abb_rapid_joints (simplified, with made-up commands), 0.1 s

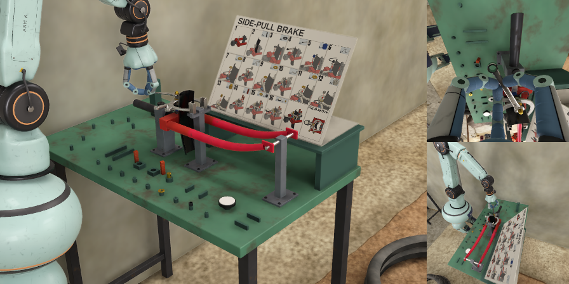R joints 15 0 124 2 43 30, 347 -101 194, 6 -4 -100, 69 -72 7, 6, tips 0 -7 133, 15 9 133, -7 3 133. Torso joints 245. Base. Camera -977 -1106 826, 78 46 -43, 50 -87 -3
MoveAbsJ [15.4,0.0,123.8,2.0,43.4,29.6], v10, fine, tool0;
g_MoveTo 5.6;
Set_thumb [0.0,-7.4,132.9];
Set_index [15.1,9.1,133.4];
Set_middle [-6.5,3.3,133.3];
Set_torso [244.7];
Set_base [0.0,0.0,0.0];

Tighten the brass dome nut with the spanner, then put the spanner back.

MoveAbsJ [14.8,0.8,122.7,1.5,43.7,34.1], v50, fine, tool0;
g_MoveTo 0.0;
Set_thumb [0.0,-3.6,130.2];
Set_index [9.4,5.8,130.0];
Set_middle [-1.0,0.9,129.4];
Set_base [0.0,0.1,0.0];
